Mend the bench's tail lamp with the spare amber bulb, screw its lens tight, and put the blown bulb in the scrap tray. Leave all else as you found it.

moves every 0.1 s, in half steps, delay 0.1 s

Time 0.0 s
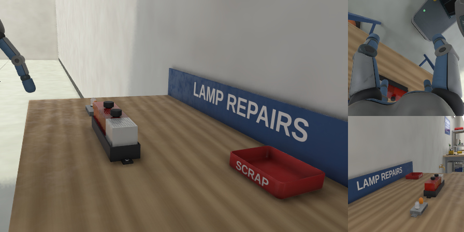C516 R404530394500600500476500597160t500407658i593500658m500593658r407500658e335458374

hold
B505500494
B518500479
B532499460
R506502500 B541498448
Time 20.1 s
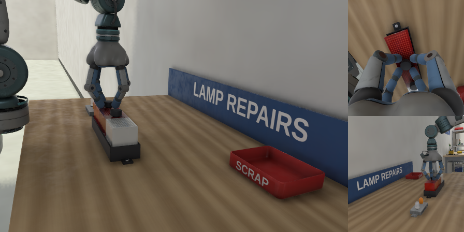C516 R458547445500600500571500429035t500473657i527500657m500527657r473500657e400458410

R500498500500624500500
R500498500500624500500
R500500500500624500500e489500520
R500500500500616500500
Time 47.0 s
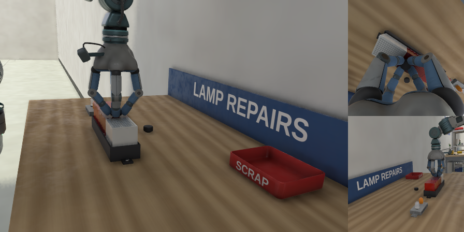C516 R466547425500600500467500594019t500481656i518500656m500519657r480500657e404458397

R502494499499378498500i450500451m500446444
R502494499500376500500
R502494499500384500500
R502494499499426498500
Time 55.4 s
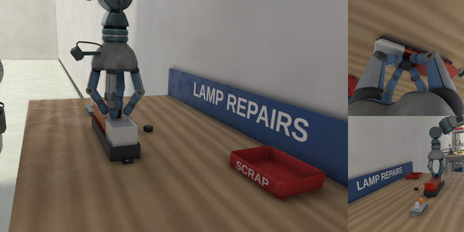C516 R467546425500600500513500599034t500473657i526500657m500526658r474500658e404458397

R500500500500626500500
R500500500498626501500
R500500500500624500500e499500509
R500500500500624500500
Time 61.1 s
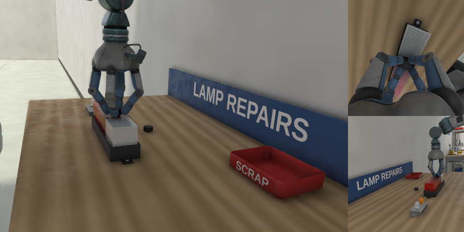C516 R467546425500600500400500505023t500479657i521500657m500521657r479500657e405458395

R500500500498604501500
R498500501499620503500t500499500e501500502
R498500501501624502500t500499500i502500500m500502500r497500500
R499500498500626500500t500498501m500502500
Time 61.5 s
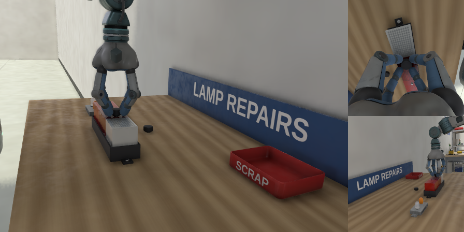C516 R467546425500600500424500565030t500476657i525500657m500525657r476500657e405458396

R500500500500626500500
R500502500500624500500i501500500
R499500498500624500500t500499500
R500500500500624500500
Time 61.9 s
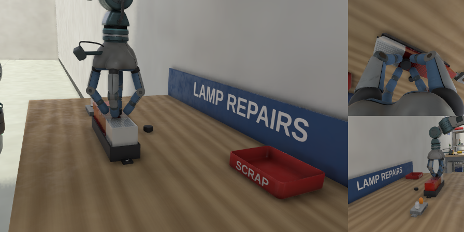C516 R467546425500600500503500600034t500474657i526500657m500527657r473500657e404458397

R501500502500624500500
R500500500501624502500
R500500500501624502500
R500500500500624500500e497500510
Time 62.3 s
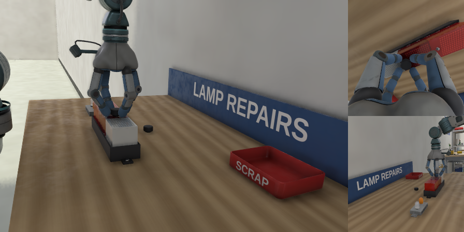C516 R467546425500600500580500560034t500473657i527500657m500527657r473500657e403458400

R500500500500624500500
R499500498500624500500
R500500500500624500500
R501498502500624500500
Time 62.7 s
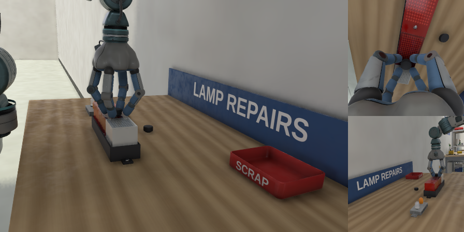C516 R467546425500600500597500475034t500473657i527500657m500527657r473500657e402458403

R500500500500624500500
R500500500500624500500
R500500500500626500500e494500517
R500500500500626500500
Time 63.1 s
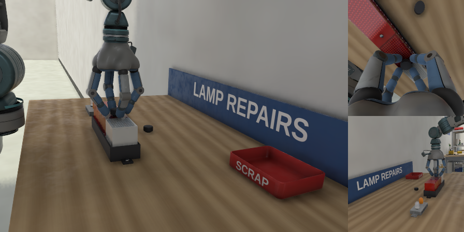C516 R467546425500600500541500409035t500473657i527500657m500527657r473500657e401458408

R499500498500624500500
R498498501500624500500
R498498501500616500500
R500500500500574500500
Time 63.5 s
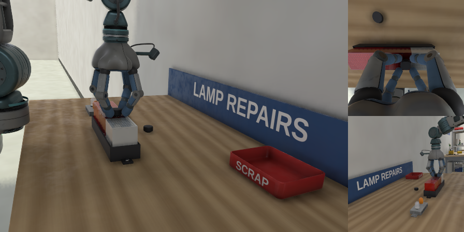C516 R467546425500600500454500411035t500473657i527500657m500527657r473500657e399458413

R500500500500528500500
hold
R500500500
hold
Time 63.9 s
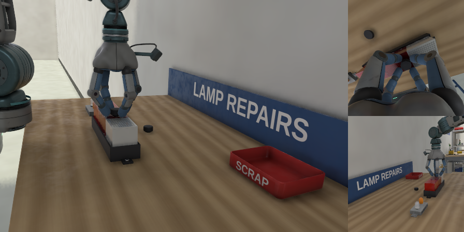C516 R467546425500600500427500431035t500473657i527500657m500527657r473500657e399458415

R500500500498498501500t500505500i495500500m500495500r505500500
R500500500500494500500
R500500500500482500500m500495500
R499500498500468500500t500505500i495500500m500495500r505500500
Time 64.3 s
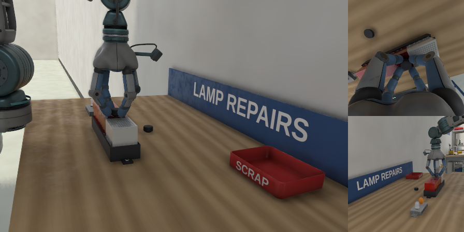C516 R467546425500600500430500429027t500477657i523500657m500523658r477500657e399458415

R500500500500440500500t500502500i495500500m500495500r505500500
R500500500500408500500t500501500i499500500m500499500r501500500e506500474
R500500500500386500500t500507496i489500494m500488494r511500494
R500500500500378500500t500515492i478500487m500477487r522500487
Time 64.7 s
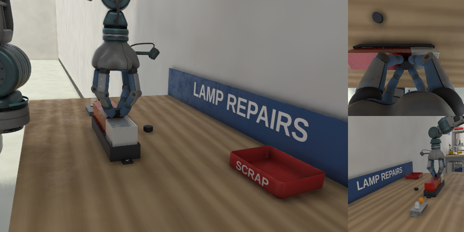C516 R467546425500600500474500404024t500478658i522500658m500521658r478500658e399458412

R500498500500376500500t500520489i470500482m500470482r529500482
R500496500500376500500i472500483m500471482
R500496500500378500500t500518490
R500496500500378500500
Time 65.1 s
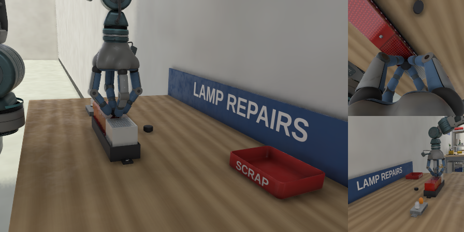C516 R467546425500600499558500419021t500480657i520500657m500520657r480500657e401458407

R500496500500378500500
R500496500501376502500
R500496500501376502500
R500494500500378500500e507500475
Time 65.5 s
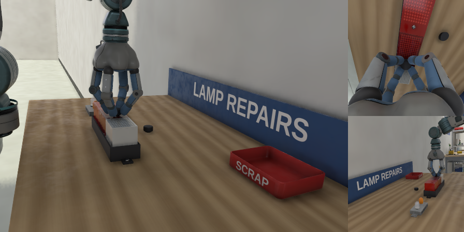C516 R467546425500600500600500493021t500480656i520500657m500520657r480500657e402458403

R500494500500378500500
R500494500500378500500
R500494500500378500500
R500494500500376500500
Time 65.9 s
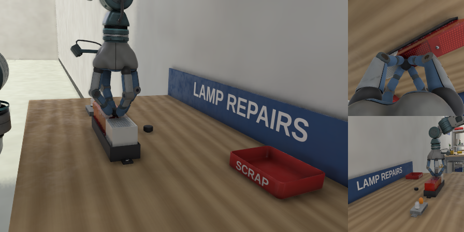C516 R467546425500600500569500573021t500480657i520500657m500520657r480500657e403458399

R500494500500376500500
R500494500500378500500
R500492500500378500500
R500492500500378500500
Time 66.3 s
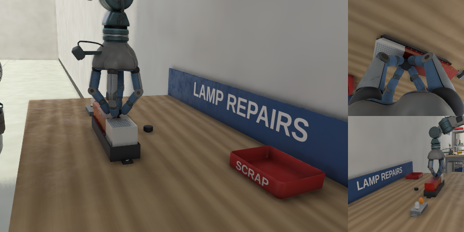C516 R467546425500600500487500599021t500480657i520500657m500520657r480500657e404458397

R500494500500376500500
R500494500500376500500
R500492500500378500500
R500492500501378497500
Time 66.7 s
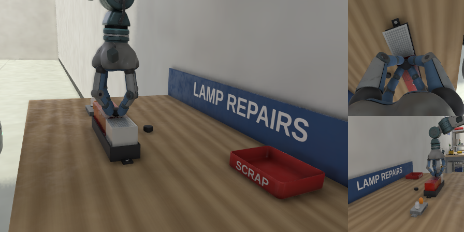C516 R467546425499600500415499553021t500480656i520500657m500520657r480500657e405458396

R500494500501404497500
R501494502500450500500
R501494502500486500500
hold
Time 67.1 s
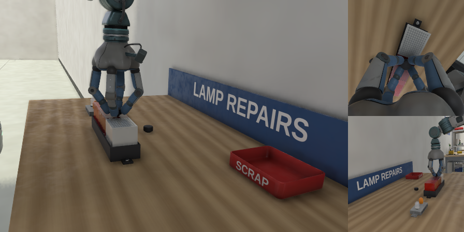C516 R467546425499600500400499501021t500480656i520500657m500520657r480500657e405459395

hold
R501496502500502500500t500513493i478500488m500478487r521500488
R500498500500506500500t500505498i492500497m500492497r508500497
R500498500500518500500t500499500i501500500m500501500r499500500
